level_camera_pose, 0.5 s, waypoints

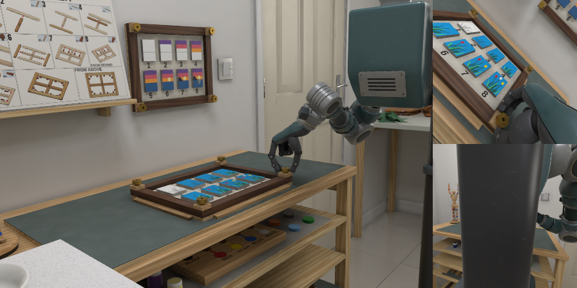R 187 293 1117, 0 100 0, -85 0 53, 28, tips 14 25 124, 24 68 125, 6 68 125, -10 40 64, -21 39 58. Base. Camera 357, -1 19 98, 100 4 0
R547573529500600500415500553028t500500500i500500500m500500500r500500500l500500500 B500500500

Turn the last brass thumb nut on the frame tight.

R547573530500600500403500475027m501500500r500500502l500500501
